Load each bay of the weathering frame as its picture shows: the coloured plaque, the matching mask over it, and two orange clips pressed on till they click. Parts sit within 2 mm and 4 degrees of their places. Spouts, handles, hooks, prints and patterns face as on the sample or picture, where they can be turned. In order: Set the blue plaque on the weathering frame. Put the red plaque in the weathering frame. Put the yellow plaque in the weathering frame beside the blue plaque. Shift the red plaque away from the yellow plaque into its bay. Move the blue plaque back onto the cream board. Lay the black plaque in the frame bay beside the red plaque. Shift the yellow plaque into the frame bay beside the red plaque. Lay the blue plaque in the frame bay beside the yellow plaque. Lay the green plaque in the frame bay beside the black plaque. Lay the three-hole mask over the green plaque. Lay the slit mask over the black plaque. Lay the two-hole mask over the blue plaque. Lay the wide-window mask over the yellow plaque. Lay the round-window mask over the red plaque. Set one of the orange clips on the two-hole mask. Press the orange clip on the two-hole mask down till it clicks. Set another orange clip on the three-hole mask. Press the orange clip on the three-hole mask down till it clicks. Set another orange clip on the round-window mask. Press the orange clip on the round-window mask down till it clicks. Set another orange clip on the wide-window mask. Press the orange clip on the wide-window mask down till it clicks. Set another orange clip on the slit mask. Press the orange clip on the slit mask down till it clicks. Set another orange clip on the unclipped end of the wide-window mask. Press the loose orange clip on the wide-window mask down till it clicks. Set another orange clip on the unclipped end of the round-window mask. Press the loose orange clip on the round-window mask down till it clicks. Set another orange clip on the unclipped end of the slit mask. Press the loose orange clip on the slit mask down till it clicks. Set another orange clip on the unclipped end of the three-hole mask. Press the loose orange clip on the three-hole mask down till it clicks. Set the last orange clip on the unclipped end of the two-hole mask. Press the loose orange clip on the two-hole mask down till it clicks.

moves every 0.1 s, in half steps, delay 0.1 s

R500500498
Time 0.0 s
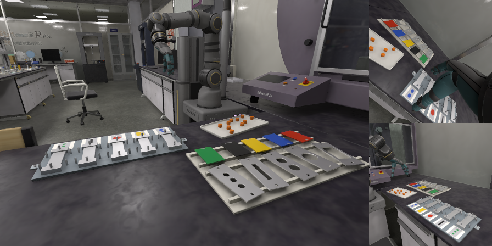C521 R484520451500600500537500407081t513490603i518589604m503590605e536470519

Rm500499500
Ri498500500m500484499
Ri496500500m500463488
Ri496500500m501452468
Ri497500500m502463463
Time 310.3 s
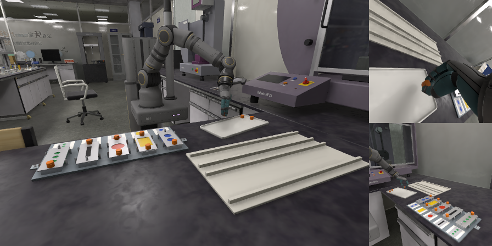C521 R540562439498600493471493405010t512527604i517551605m504548604e483484498

R370500422500518500500t502510497i500491497
R373498423500518500500t502509498m500499500
R372498422500520500500t502507498i500492498
R373498423500520502500
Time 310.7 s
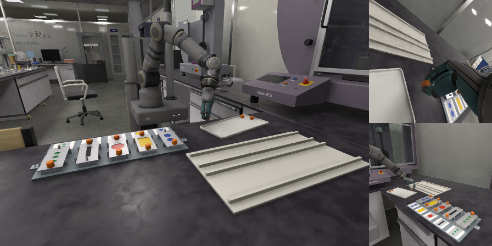C521 R520562427497600493462493408010t512527604i518551605m504548604e475480497

R372500422500520502500t502508498
R372500422500518500500
R372498422500518500500
R372498422500518500500
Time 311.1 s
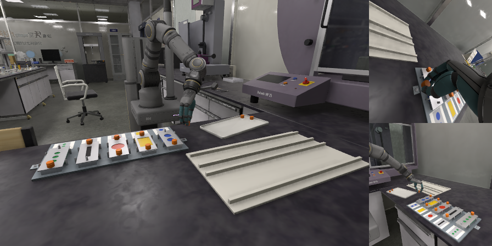C521 R500562414496600494452493413010t512526604i518550606m504548604e469479495

R373498423500518500500
R373500423500518500500
R373500423500518500500
R372498422498518500500
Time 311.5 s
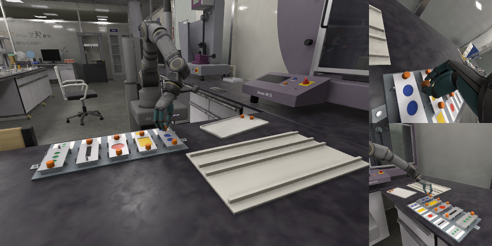C521 R480562402496600495444493418010t512526604i518550606m504548604e464480491

R372498422498518500500e476524459
R372498422498518500500e475530455
R373500423500518500500e472534451
R373500423500518500500e467542448
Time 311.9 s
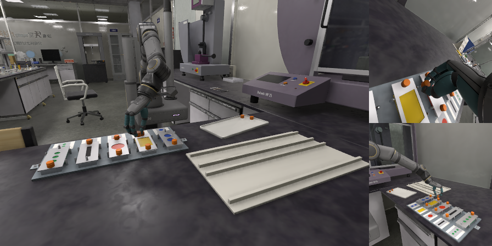C521 R461562390496600495436493424010t512526604i518550606m504548604e460484484

R373500423500518500500e464548445
R377502424498516500500
R385506431498516500500
R408514444498512500500t503510497i499491497
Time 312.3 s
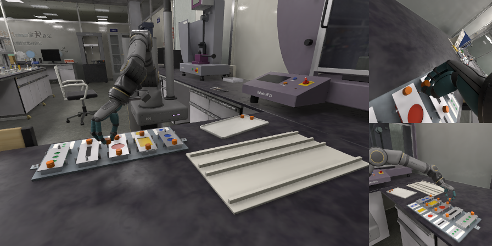C521 R441562378495600496429493430010t512526604i518550606m504548604e455491476

R433518460t503512496i499490496m500498499
R461522476498504500500t503510497i499491496m500499499
R481520490
Ri499491497
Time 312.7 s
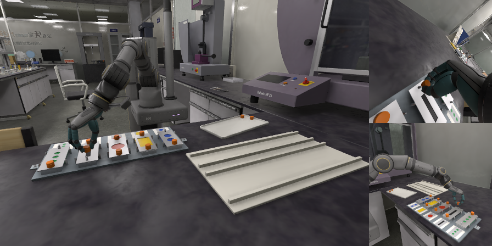C521 R430565372495600495426493433010t513527604i518550605m504547604e450499469

hold
R500502500
hold
Rt502508498i500492497
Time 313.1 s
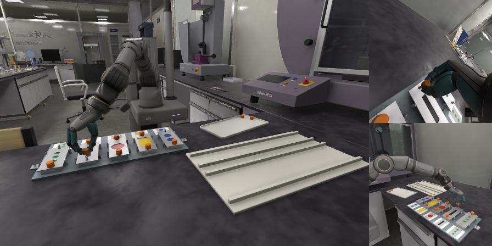C521 R430566371495600495426493434010t513527604i518551605m504548604e450500469

hold
hold
hold
R502500500
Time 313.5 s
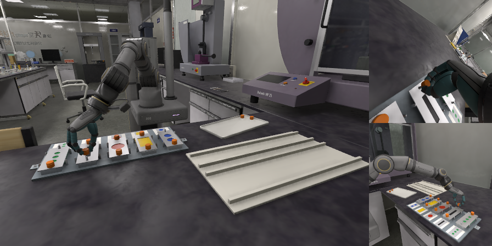C521 R430566371495600495426493434010t513526604i518550605m504548604e450500469

R502500501
hold
hold
R500500500
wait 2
R496502501498500499500
R495504503493500498500
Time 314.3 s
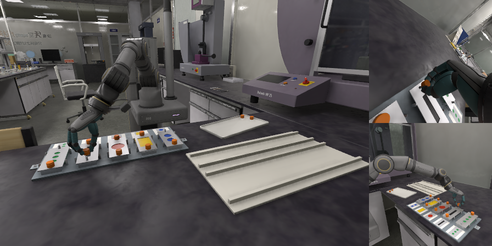C521 R430566372495600495426493434010t513526604i518550605m504548604e450500469

R493508504
R496508501
R498510500
R500512500
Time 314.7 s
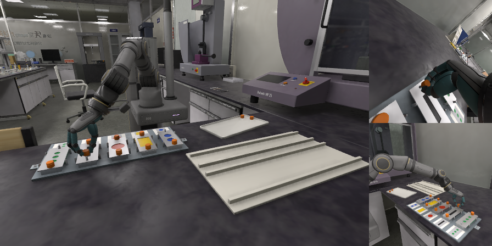C521 R430568372496600492425492434010t513526604i518550605m504548604e450499470

R500516500
R500518500
R500514500
hold
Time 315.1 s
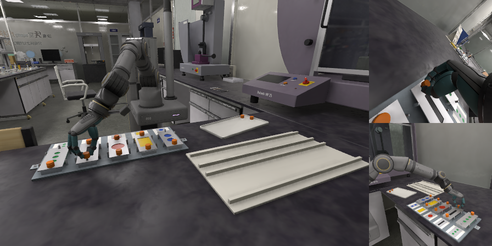C521 R430570372496600492425491434010t513526604i518550605m504548604e450499469

R500504500
hold
hold
hold
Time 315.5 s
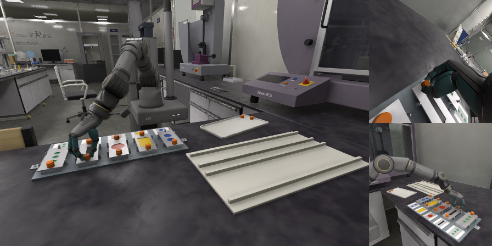C521 R430571372496600492425491434010t513526604i518550605m504548604e450500469

Rt501506498i499494498m500500501
Rt500502499i500498499m500500501
Rt500499500i500501500m500501500
Rt500499500i500501500m500501499
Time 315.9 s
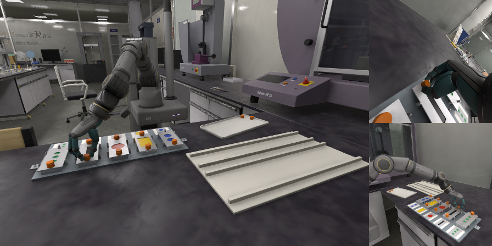C521 R430571372496600492425491434011t513526604i518551605m504548605e450500469

Rt501498500i500502500m500502499
Rt501497500i500502500m500503500
Rt500495500i500506500m500507500
Rt500497500m500507501
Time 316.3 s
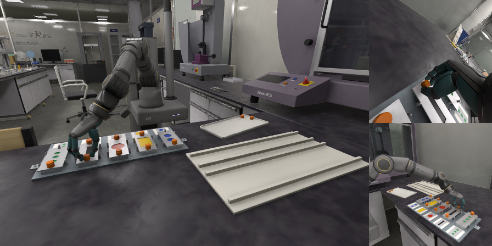C521 R430571372496600492425491434016t513523604i519553605m504550604e450500469

Ri499504500m500506501
hold
R500496500
R502484500m500501500
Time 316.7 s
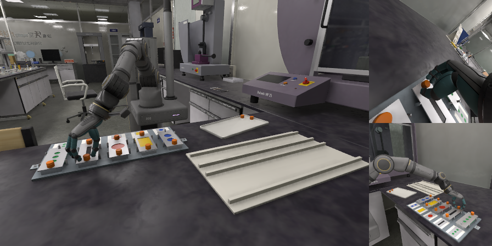C521 R430571372496600492425491434024t513521604i518558605m504557605e450500469

R506472501
R519474510504500501500
R529484520509502502500
R527496518
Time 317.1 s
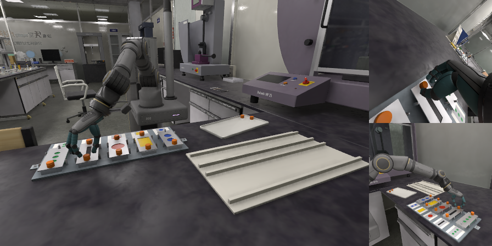C521 R431568372495600493425492434025t513521604i518558605m504558605e450499470

R515504511
R505512503
R502518500
R500520500
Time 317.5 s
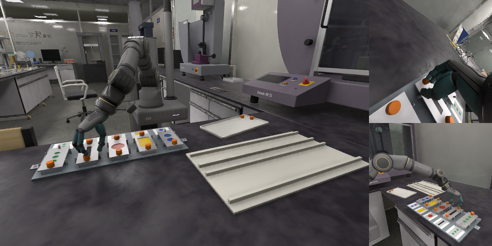C521 R434568374495600496425493434025t513521604i518558605m504558605e452498470

R500524500
R500524500m500501501
hold
R502508501
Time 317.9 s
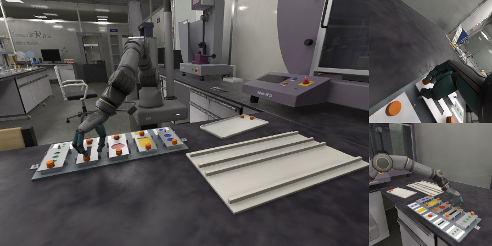C521 R434569374494600494425492434025t513521604i518558605m504557604e452498470

R500496500
R487492491m500502502
R475494479
R473498480m500501501
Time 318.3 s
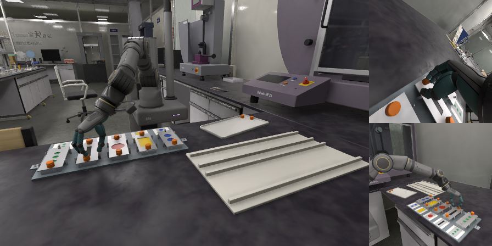C521 R433568374494600495425493434025t513521604i518558605m503559606e452498470

R482504486m500499499
R492516494
R498522499
R498520500
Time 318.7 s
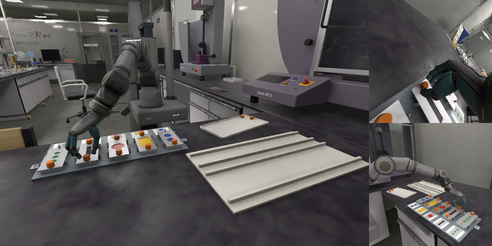C521 R430569371495600496425493434025t513521604i518558605m504558605e450501468

hold
hold
hold
hold
Rt500502500i500497500m500497500
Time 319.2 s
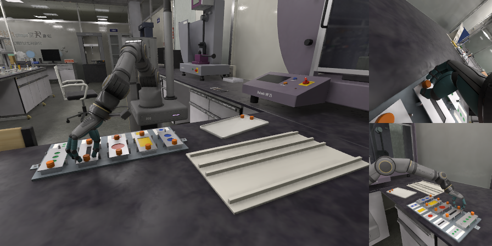C521 R430572372495600496425493434025t513521604i518558605m504558605e450502467

Rt500507500i500495500m500495500
Rt500504500i500495500
Rt500504500i500495500m500495500
Rt500503500i500495500m500495500
hold
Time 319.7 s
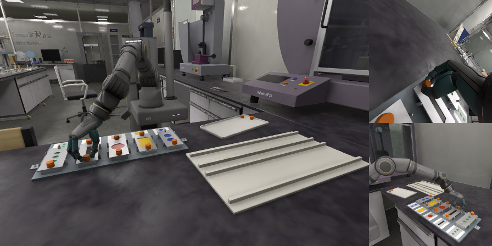C521 R430571372495600496425493434016t513525604i518553605m504553605e450502467

Rt500499500i500499500m500499500
Rt500504499i500496498m500499499
Rt501509497i500492497m500498498
Rt501514495i499490496m500496498
hold
R500494500t501513496i499490497m500496499
R500492500
Ri500489497
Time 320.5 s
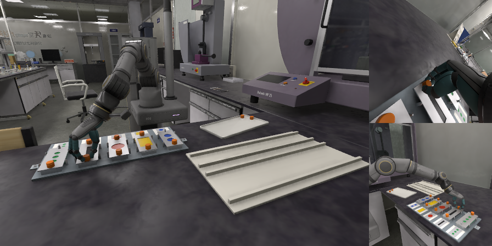C521 R430572371495600496425493434010t513528604i517551605m503549605e450502467

R500492500
Rt502514495i499490496
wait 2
Rt501507498i500495498m500498499
Rt500499500i501500500m500499500
Ri501501500m500501500
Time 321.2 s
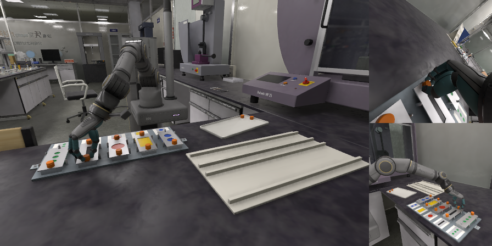C521 R430571371495600496425493434010t513527604i518551605m503549605e450502467

Rt500499500i500501500m500502500
Rt500499500i500502500m500503500
Rt500498500i500503500m500503500
Rt500494500i500507500m500507500
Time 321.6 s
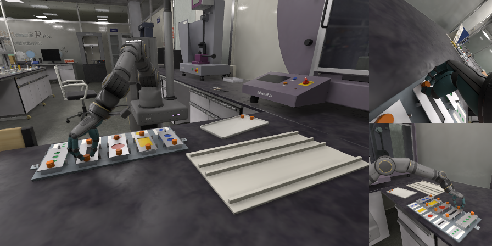C521 R430570371495600496425493434015t513525604i519553605m503552605e450502468

Ri499506500
Rt500497500
Rt500499500
hold
hold
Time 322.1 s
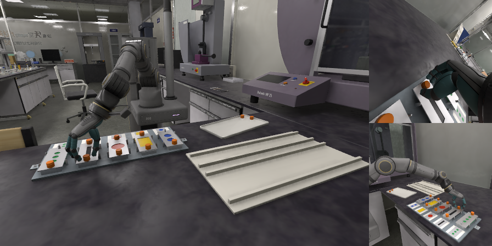C521 R430571371495600496425493434027t512520604i518559605m503558605e450502468

R503486503e508492506
R511464510
R533450525500498500500
R565452548
R592464568500496500500
